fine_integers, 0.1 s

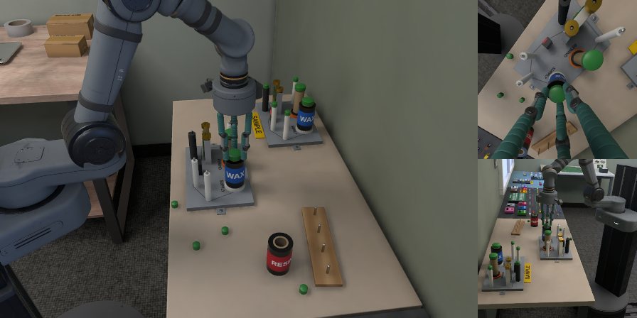R 513 -143 132, 0 0 -100, 63 78 0, 36. Base. Camera 11 -723 718, 52 58 -62, 75 -66 0
51308,-14291,13154,10496,29585,-32,3615,0,0,0

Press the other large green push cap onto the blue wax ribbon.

51307,-14290,13254,10507,29613,-48,2613,-20,14,1
